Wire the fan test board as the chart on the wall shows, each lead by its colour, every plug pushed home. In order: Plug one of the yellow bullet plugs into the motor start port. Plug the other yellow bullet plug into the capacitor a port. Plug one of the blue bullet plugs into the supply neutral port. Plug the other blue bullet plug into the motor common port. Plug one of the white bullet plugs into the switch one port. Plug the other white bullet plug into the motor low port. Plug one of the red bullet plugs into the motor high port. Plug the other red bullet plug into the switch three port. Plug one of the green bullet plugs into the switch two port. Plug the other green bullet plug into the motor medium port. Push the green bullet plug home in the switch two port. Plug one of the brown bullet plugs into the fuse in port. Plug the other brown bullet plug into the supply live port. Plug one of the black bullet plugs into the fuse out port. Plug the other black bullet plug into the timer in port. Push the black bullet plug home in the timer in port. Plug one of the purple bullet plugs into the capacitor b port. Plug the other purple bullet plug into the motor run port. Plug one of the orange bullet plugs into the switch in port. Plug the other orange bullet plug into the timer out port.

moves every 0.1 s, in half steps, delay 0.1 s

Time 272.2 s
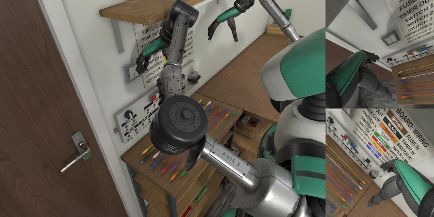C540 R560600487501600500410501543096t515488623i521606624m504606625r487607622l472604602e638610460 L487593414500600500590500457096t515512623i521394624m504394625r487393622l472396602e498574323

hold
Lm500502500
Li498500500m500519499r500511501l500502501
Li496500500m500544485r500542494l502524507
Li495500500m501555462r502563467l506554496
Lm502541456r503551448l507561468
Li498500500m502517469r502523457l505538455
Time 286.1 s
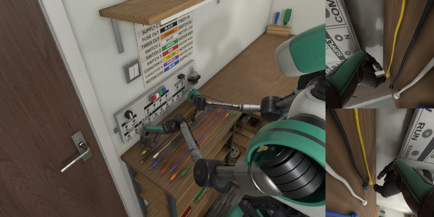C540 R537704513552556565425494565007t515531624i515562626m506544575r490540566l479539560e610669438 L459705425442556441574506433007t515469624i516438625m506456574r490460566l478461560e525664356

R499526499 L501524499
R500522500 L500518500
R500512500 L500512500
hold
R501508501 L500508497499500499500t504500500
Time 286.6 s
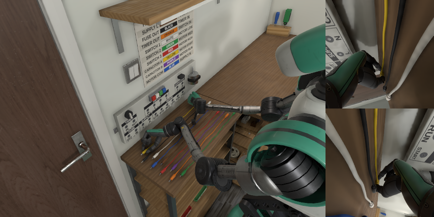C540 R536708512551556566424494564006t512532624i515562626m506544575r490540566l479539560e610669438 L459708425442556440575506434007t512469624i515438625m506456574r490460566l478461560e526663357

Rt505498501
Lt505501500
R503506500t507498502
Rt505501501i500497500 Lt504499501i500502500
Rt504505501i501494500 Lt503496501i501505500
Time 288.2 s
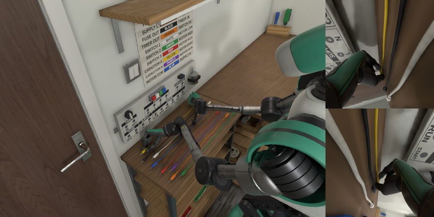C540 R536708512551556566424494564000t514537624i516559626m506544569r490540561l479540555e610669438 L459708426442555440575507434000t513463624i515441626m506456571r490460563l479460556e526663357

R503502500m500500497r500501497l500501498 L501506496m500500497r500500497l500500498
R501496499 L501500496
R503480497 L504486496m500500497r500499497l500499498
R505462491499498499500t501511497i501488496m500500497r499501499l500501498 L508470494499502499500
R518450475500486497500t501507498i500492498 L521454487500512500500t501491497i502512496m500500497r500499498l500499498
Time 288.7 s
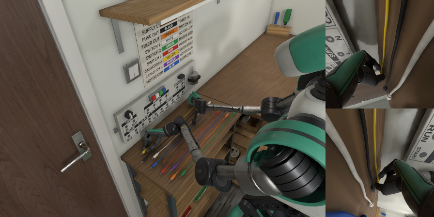C540 R537707512551556565424495564000t514536624i517558626m506544566r491541557l479541553e611669438 L460707425443556440575506434000t514463624i516442626m506456567r490460559l479460554e526664356

R534448461501474493500t501506498i500493498m500500499r499502500l500501500 L535448475500522500500t501494499i501509498r500499499
R537454458501466490500t501507498m500500501r500501501l500500501 L544452473500530500500t501493498i501509497
R530464462500464489500t502509497i502491497 L546458477499532501500t501491498i501510497
R520472470500464489500t502510497i502490497 L544466489499534501500t502488496i502511496r499499500
R515476475501464490500t502511497i502489497m500500499r500500499l501500499e566486523 L538470497499534499500t501487496i502512496m500499499r499499499
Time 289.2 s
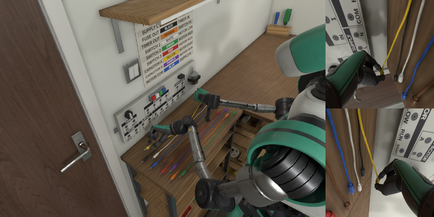C540 R544694503535553577409500541001t514536624i516558626m506545564r490542558l478542552e633672440 L469694420430556455557506418001t514465625i516443626m507456564r490458557l478459552e524672335

R512476478501464490500t501512496i501488496 L535472503499534499500t501486495i502513495l500499500
R512478478500462489500t502514496i502487495r500501498l500500499 L536472506500534500500t502485495i503515495r500499499
R508476480500462489500 L536472509500534500500t502486496m500500499
R507476481500464489500 L536472509500534500500i502515495l500500499e479490464
R502474483501464490500t502513496m500501499 L533472512500534500500t502490497i500511496
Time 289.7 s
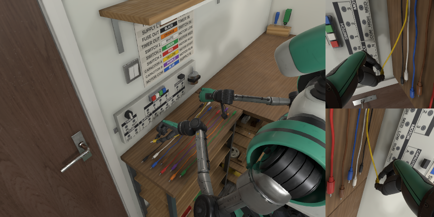C540 R545687497511549586401509508000t514536624i517558626m506545563r490543556l478542551e648665448 L478687423420556480528506404000t513464624i518443626m507455563r490457556l478458551e520672324

R498474484500464492500 L532472516500534500500t503489497i501512496
R494474489498462490500 L533472520500536500500t503490497i502511496
R490472490500462489500 L533470526500536500500t503488496i502512496
R487472490500464489500 L531470532500534500500t502486495i501513495
R483472492498464490500 L529472536500534500500t503485495i502514495
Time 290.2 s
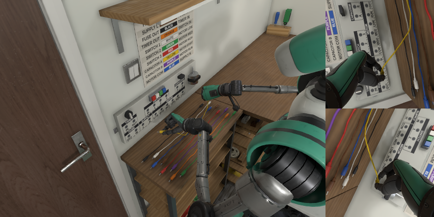C540 R543680493486549586405519474000t514536624i517558626m506546563r490543556l478541551e656653456 L487679430417555507496505400001t514464625i516443626m507455563r490457556l478458551e515668320

R480470492500462492500 L528472540499534499500t502486496
R480470492500462492500 L530472542500534497500
R481472493498464490500 L530472544501534499500
R480474495500464489500 L530472544500536500500
R473484499500464489500 L528470546500536500500
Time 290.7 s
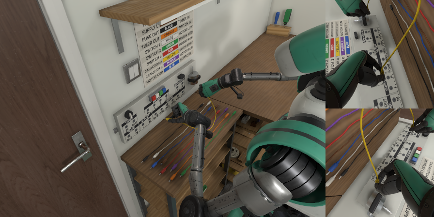C540 R537673490462551577422527444000t514536624i517558626m506546563r490543556l478541551e656642464 L495671442423555532465505406000t513464625i517443626m507455563r490457556l478458551e508663324

R468500508500466492500 L527472544501534499500
R461534521500476494500 L525474543500534497500
R459562532 L524476542499532499500
R459556535 L518480533500526500500
R466530531 L513484524501518499500
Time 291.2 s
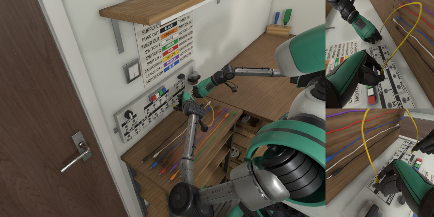C540 R527680494450553568437531429000t514536624i517558626m506546563r490543556l478541551e645645465 L503664454436556553439504421000t513464625i517443626m507455563r490457556l478458551e502655330

R479510519 L509490511501510499500t503488496i501512496
Rt502511496i501489496 Lt503492497i501509497
Rt502510497i501490497 Lt503493498i501507498m500500501r500500501l501500501
Rt501507498i500494498m500499501 Lt502492498m500501502r500501502l501501502
Rm500499502r500499501l501500501 Lm500501503
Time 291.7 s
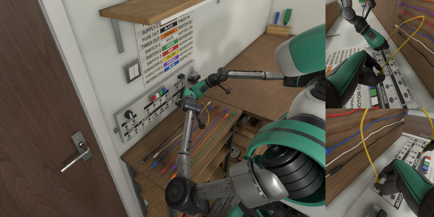C540 R523683498450553568437531429001t514536624i516558626m506546563r490543556l478541551e642646465 L504663457440556557434505425001t514465625i516442626m507455563r490457557l478458551e501654331

Rm500499503r500499502 Ll501501502
Rr500499502l501499502
L500500500
hold
hold
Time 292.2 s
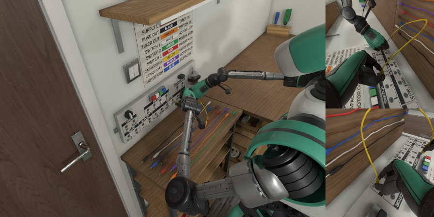C540 R523683498450553568437531429001t514536624i516558626m507544566r490542558l479541553e642646465 L504663457440556557434505425000t514464625i516442626m507456566r490458558l479460553e501654331

hold
hold
hold
hold
hold
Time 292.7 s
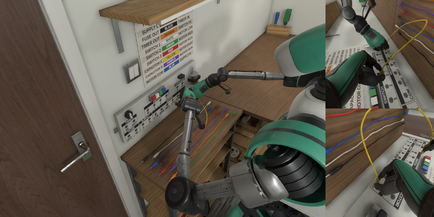C540 R523683498450553568437531429001t514536624i516558626m507544566r490542558l479540553e642646465 L504663457440556557434505425000t514464625i516442626m507456566r490458558l479460553e501654331

hold
R490498502500496500500
R483496506500494500500
R485496508500494500500
R489500506
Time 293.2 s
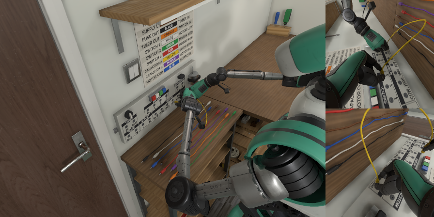C540 R520682499448553567439531427001t514536624i516558626m507544566r490542558l479540553e639646465 L504663457440556557434505425000t514464625i516442626m507456566r490458558l479460553e501654331

R492500506
R493498504
hold
hold
hold
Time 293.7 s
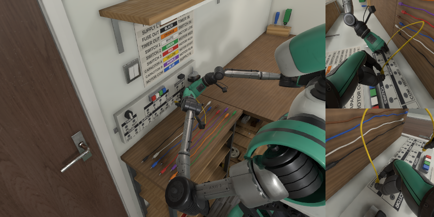C540 R519682500447553566440531427001t514536624i516558626m507544566r490542558l479540553e637646465 L504663457440556557434505425000t514464625i516442626m507456566r490458558l479460553e501654331

hold
hold
R501500501
hold
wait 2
Rt500508497i502491497m500500501r500500501l500500501
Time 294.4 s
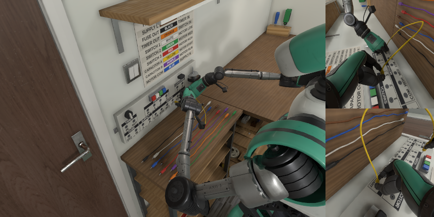C540 R519682500447553566439531427001t514536624i516558626m507544566r490542558l479540553e637646465 L504663457440556557434505425000t514464625i516442626m507456566r490458558l479460553e501654331

R500498500499500499500t500514495i502486495
R496498504501496496500t501518494i503482493m500500499r500500499l500501499 Lt500492498m500500501r500500501
R492498509505492491500t502518494m500500498r500501498
R488498513510492490500t503519493i504481492m500500497l500501498
R482498516510492490500t503522491i504477490m500501498r500501498
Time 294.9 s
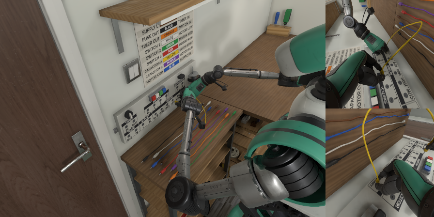C540 R518682501447554566444537426000t513537624i517558626m507544564r490543557l478541552e635645466 L504663457440556557434505425000t513464625i516442626m507456567r490458559l479460553e501654331

R482500516505494491500t503526489i503474488l500500499
R482500516t502528487i502471485
R484500517t503531485i504467482
Rt504534483i505464480
hold
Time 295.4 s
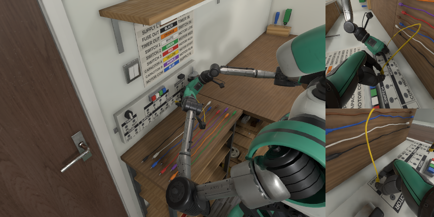C540 R516682502448555565448540425000t514538624i517558626m507545563r490543556l478541551e631644466 L505662456440556557434505425000t513464625i516442626m507456567r490458559l479460554e501654331

Rt505534482i506465480
hold
R490500510t504526489i504472487
R495500506t501509497i501490497
R497500503t500499500i500501500
R500500500t500499500
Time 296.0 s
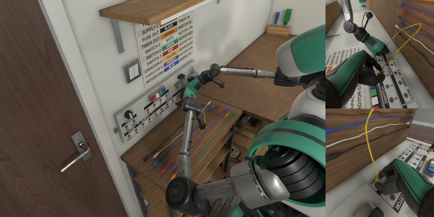C540 R516682502448554566448541425000t514538624i517559626m507545563r490543556l478541551e631644466 L504663457440556557434505425000t513464625i516442626m507456567r490458559l479460554e501654331

R504500496t500498500i500501500
R518496484t500498500i500501500
R533488471t500497500i500503500 L501498501
R547466462501506501500i500503499 L512498511
R554448463500512503500t500497500i499502499m500498503r500498503l500499501 L523498522t502491498
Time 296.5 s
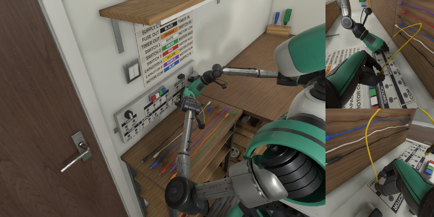C540 R520681499447554566448541425004t514535624i517562626m507545563r490543556l478541551e636644467 L504663457440556557434505425000t513464625i516442626m507456567r490458559l479460554e501654331

R562438475497518506500t501498500m500500506r500497504l501498505 L532500536
R568436495496522507500i499499500m500500506r500498506l500499504 L541500547497498500500
R576454525497524506500m500500504l500499503 L547500552
R581474551497524506500m500500502l500500502 L550498555t502491497i501509497m500500499r500500499
R583488564499522507500t500499501m500500502r500500502 L551500556t502489496i501511496l500499499
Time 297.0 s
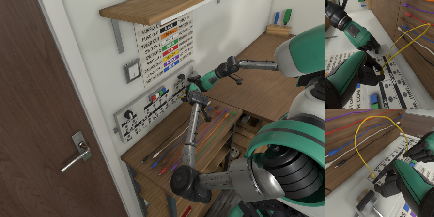C540 R540667498458552574432537436007t515532624i516563625m507544570r490540562l478540556e659633466 L514663469439557556434504425000t514464625i516442627m507456567r490458559l479460554e508655347

R581492565499522507500m500500502r500500502l501500502 L547502558500498500500t502488496i501512496m500500498r500500498
R577492564499520504500m499500502r500500502 L529508560t502487496i502513496m500499498r500499498l500499498
R571492559499518504500m499500502r500500502l500500502 L505514559t502486495i502514495m500499498r500499498
R557494548499516504500l500500502 L480518550500500500500t502485495m500500498
R539496534500512503500m500500502 L466516539t502486495
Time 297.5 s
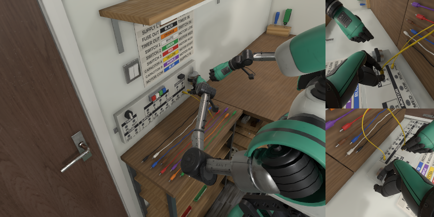C540 R559665514469552580421532448008t514531625i516563625m506544572r490540565l479539558e670622464 L522665483439557555435504424000t514464625i516442626m507455564r490457557l478458552e515653359

R520496516 L465512528m500500499
L472504518
L486500509t502488496i502512496
Lt501491498i501509498
R500500500 Lt501493498i501507498m500500501r500500501l500500501
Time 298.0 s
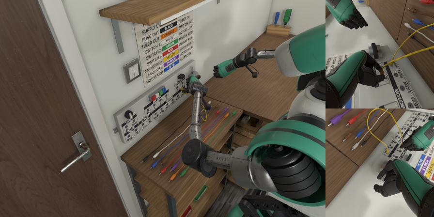C540 R564664518472552581418531452008t514531625i516563625m506544574r490540566l478539560e673617462 L515667490439557555435504424000t514464624i516442626m507455563r490457556l478458551e516650364

Lt501492498i501508498m500501502r500501501
Lm500501503r500501502l501501502
hold
hold
hold
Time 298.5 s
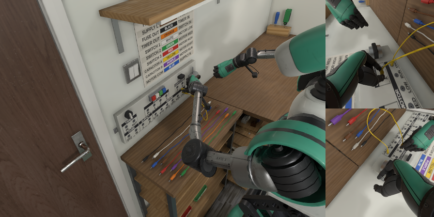C540 R564664518472551581418531452008t514531625i516563625m506544574r490540566l478539560e673617462 L515667490439557555435504424000t513464625i516442627m507456566r490458558l479459553e516650363

hold
L490500507499502499500
L482498513499504499500
L482498513
L488498510
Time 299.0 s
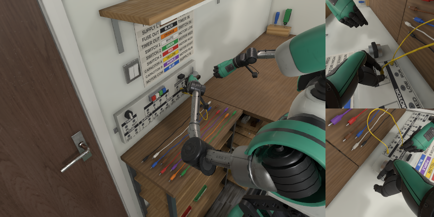C540 R564664518472551581418531452008t514531625i516563625m506544574r490540566l478539560e673618462 L513667492440558556434504425000t513464625i516442627m507456566r490458559l479459553e515647365

hold
hold
hold
hold
hold
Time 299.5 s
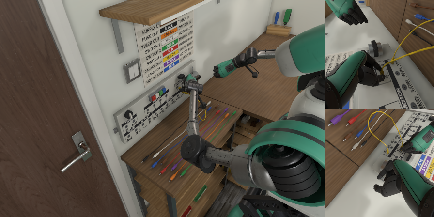C540 R564664518472551581418531452008t514531625i516563625m506544574r490540566l478539560e673618462 L512667493440558556434504425000t513464625i516442627m507456566r490458559l479459553e515647366

hold
Lt502490497i502510497m500500501
L499500499t502485495i503515495
L499500499500502500500t502481493i503519493m500500499r500500499l500500499
Lm500500497r500499498l500499498
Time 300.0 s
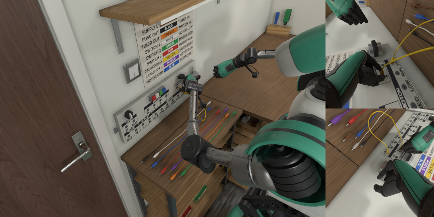C540 R564664518472551581418531452008t514531625i516563625m506544574r490540566l478539560e673618462 L512667493440558556434504425000t514464625i516442627m507456567r490458559l479459553e515647365

L494498503494506503500t503481493i503520492
L487498505492510506500m500499498
L482498508492510509500t503479492i504522491r499500499
L478502512492508509500t503475490i504525490
L478500515493506504500t504472488i505528487m500500499
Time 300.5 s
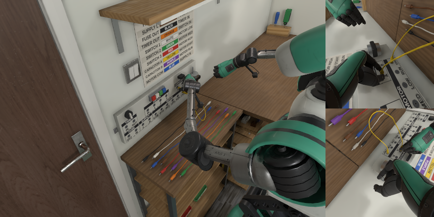C540 R564664518472551581418531452008t514531625i516563625m506544574r490540566l478539560e673617462 L510667493441558557429498429000t514463624i516443626m507455563r490457557l478458551e514643367

L475500515496502504500t503470486i504532484
L478502512t503468484i504536481
Lt504465482i506539478
L483502506500500500500i507539478
Lt504466482
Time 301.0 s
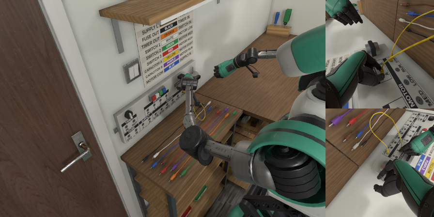C540 R565664518472551581418531452008t514531625i516563625m506544574r490540566l478539560e673618462 L509667495442558556427493432000t515461624i517442627m507455563r489457556l478458551e514640369

hold
hold
hold
L489500503t502482493i503521492
L494500500t500501500i500501500
L496500499i500499500
